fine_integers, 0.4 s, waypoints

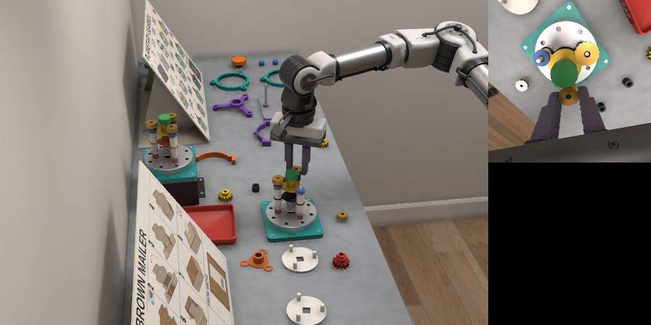R 656 -258 925, 0 0 -100, 90 -44 0, 24. Base. Camera 900 930 1740, -9 -83 -55, -99 12 -3
65623,-25833,92546,26660,16580,23,2353,0,0,0

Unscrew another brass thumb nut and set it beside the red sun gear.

65934,-25804,92550,18834,25126,29,3853,-5,3,2
